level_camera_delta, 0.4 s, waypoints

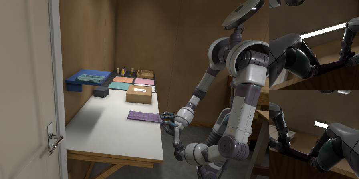R 272 676 1376, -89 -33 -30, 36 -93 -2, 0, tips 21 37 152, 30 54 152, 6 54 151. L 268 676 1267, -83 -33 44, -36 93 3, 0, tips 21 -45 154, 31 -60 154, 6 -58 153. Base. Camera 1509, 2 32 95, 100 -7 0

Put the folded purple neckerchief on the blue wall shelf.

R495428502497499464500t504526491i498487494m500498499 L495429499498499463500t504470488i497519491m501507496
